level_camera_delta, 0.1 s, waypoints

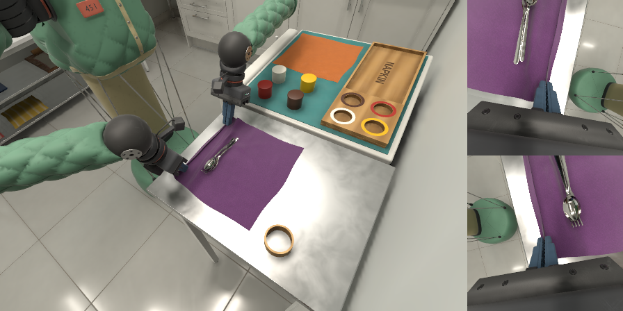R -197 516 360, 21 94 28, 80 0 -60, 3. L -73 516 527, -21 94 -28, -80 0 60, 1. Camera 532, -8 80 60, 99 10 0

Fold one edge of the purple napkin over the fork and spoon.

R500504500500500502504 L500503499500500500499
